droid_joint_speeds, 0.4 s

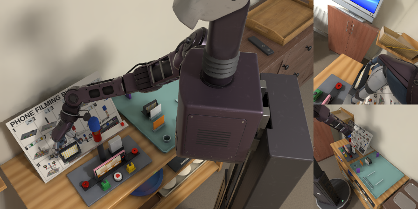R joints 32 25 -36 64 72 -58 -37, 517 -111 219, -18 19 -97, 69 72 1, 60, tips 12 -10 103, 12 88 104, 6 37 55, -8 36 49, -18 34 44. Torso joints 927. Base. Camera 106 459 1184, 9 -64 -76, -99 -13 -1

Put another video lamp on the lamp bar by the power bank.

[0.01, 0.07, 0.00, 0.20, -0.03, -0.08, 0.17, 0.27, 0.000, 0.003, 0.000, 0.002, -0.006, -0.001, 0.000, -0.003, 0.006, 0.000, 0.001, 0.007, -0.003, 0.003, 0.011, 0.000, 0.000, 0.000, 0.000]
